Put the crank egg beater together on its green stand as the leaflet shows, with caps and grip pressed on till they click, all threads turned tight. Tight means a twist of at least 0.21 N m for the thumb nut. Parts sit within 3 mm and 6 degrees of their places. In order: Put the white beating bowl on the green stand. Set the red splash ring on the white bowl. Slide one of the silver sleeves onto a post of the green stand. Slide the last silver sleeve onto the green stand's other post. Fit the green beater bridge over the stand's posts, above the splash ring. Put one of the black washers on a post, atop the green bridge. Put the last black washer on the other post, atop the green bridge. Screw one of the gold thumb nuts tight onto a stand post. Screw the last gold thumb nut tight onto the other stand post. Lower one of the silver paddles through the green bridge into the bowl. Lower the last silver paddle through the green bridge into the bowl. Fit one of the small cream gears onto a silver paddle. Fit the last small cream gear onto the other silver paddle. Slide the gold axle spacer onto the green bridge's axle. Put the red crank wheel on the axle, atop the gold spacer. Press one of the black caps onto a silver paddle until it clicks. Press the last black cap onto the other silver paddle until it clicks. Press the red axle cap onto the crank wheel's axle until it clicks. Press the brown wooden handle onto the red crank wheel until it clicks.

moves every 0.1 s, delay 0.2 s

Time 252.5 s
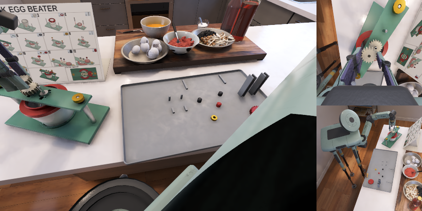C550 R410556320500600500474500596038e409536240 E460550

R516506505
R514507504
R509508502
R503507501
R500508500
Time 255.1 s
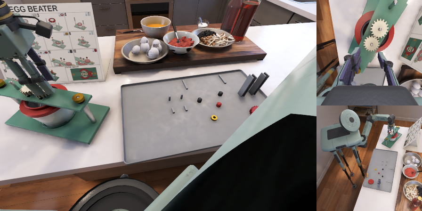C550 R430561322499600500475500597040e410535242 E460550

R558504499
R557506499500501499500
R557509500500502499500e503497526
R557513500e502501532
R557516500e502507540
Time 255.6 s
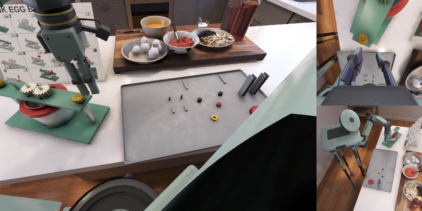C550 R459563322498600500477500597037e413529251 E460550

R555516500500501499500e503510545
R555516500e507510549
R556516500500501499500e512510553
R556516499500501499500e518506550
R556516500500502499500e523506551
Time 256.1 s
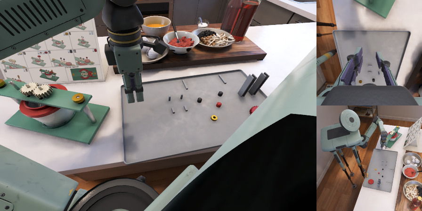C550 R489571323498600500478500598037e417532275 E460550

R555516500e527510554
R556516500500501499500e532509553
R555516500500501499500e536508548
R555516500e540509545
R555516500501501499500e544513544
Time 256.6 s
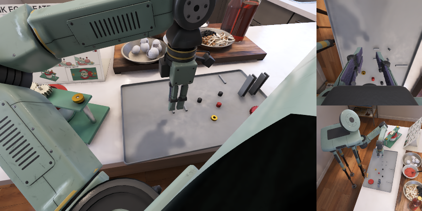C550 R518580323499600499481500598037e433535302 E460550

R555516500e547514541
R554515500500501499500e547508532
R546513500500501499500
R534510500
R520506501
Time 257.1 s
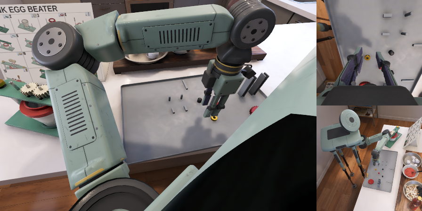C550 R546588323499600499482501598037e457539321 E460550

R508502501
hold
R500500500500501499500
hold
hold
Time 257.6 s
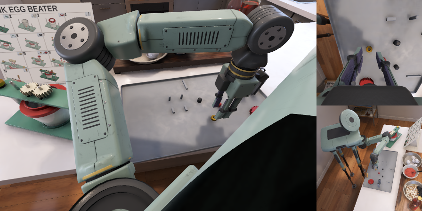C550 R551589323500600500483500599037e462539323 E460550

R499509500
R498519500
R499523500
R499521500
R500514499
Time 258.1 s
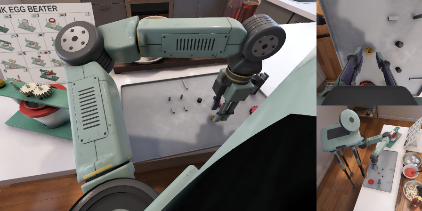C550 R551596323500600500483500599037e461542324 E460550

R500506500
R500501500
hold
R500500500500500500463
hold
hold
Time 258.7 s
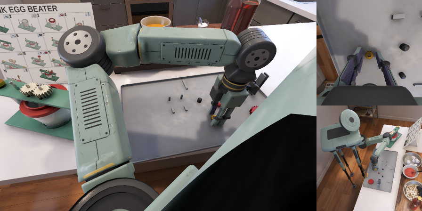C550 R551599323500600500483500599036e460543324 E460550

hold
hold
hold
hold
hold
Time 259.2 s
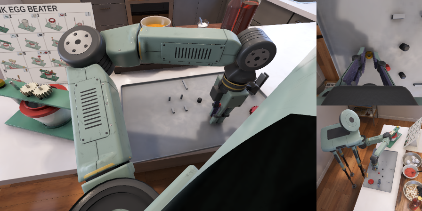C550 R551599323500600500483500599020e461543324 E460550

hold
hold
R498491500
R492481500
R475475501
R457475502
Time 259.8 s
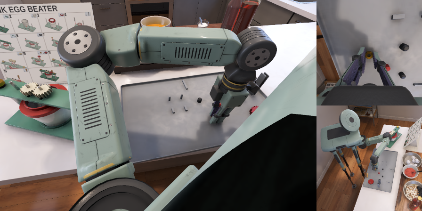C550 R550597323500600500483500599019e459542323 E460550

R445478502
R439480502
R438480503
R438480503
R439481502e457503458
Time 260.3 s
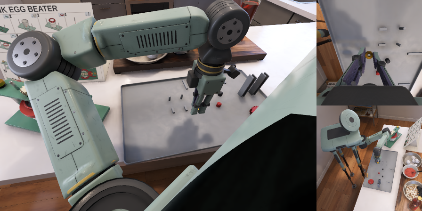C550 R525585323501600500483500599019e434543309 E460550

R438481502e460497451
R437480502e465490444
R437480503e471488442
R438480503e477492447
R437480503e482493449
